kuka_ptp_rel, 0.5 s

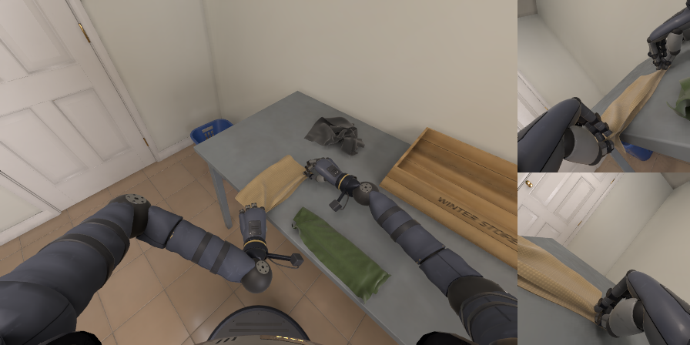R joints 21 38 -35 81 113 -18 -73, 623 -185 21, 50 39 -78, 61 48 63, 0, tips 13 38 125, 21 51 126, 4 53 126, -13 52 122, -28 55 109. L joints 56 13 -118 107 -21 -107 115, 446 3 15, 60 4 -80, -80 -4 -60, 1, tips 15 -37 125, 21 -54 126, 4 -53 125, -12 -53 122, -28 -55 110. Torso joints 708. Base. Head 0 50. Camera 127 0 615, 64 0 -77, 0 -100 0

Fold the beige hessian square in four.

R: PTP_REL {A1 0.33, A2 2.12, A3 -1.00, A4 2.15, A5 -0.67, A6 0.94, A7 2.73}
R: GRIP(23.1)
R: SET_thumb({thumb_x 0.2, thumb_y -10.5, thumb_z 0.1})
R: SET_index({index_x -0.4, index_y 9.7, index_z -0.3})
R: SET_middle({middle_x -0.2, middle_y 9.7, middle_z -0.5})
R: SET_ring({ring_x 0.3, ring_y 12.1, ring_z -0.2})
R: SET_little({little_x 0.3, little_y 9.6, little_z 0.0})
L: PTP_REL {A1 -2.42, A2 0.98, A3 2.51, A4 2.39, A5 -2.89, A6 -1.40, A7 -3.61}
L: GRIP(23.6)
L: SET_thumb({thumb_x 0.0, thumb_y 10.1, thumb_z 0.0})
L: SET_index({index_x 0.0, index_y -10.6, index_z -0.6})
L: SET_middle({middle_x 0.0, middle_y -9.5, middle_z -0.3})
L: SET_ring({ring_x 0.0, ring_y -11.0, ring_z -0.2})
L: SET_little({little_x -0.1, little_y -10.9, little_z 0.0})
SET_torso({t1 -1.0})
